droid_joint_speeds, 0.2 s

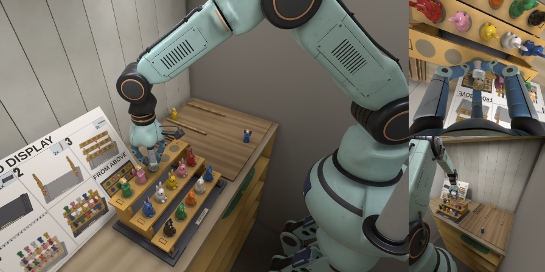R joints -30 39 82 -3 55 -49, 500 288 158, -1 0 -100, 17 99 0, 16, tips 0 -14 146, 15 9 146, -15 9 146. Torso joints 309. Base. Camera 118 630 643, 40 -67 -62, -86 -51 0

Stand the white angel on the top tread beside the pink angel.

[0.02, 0.04, 0.02, 0.02, -0.05, -0.01, 0.99, 0.000, -0.022, 0.015, 0.033, 0.017, 0.022, -0.027, 0.017, 0.017, 0.000, 0.000, 0.000, 0.00]
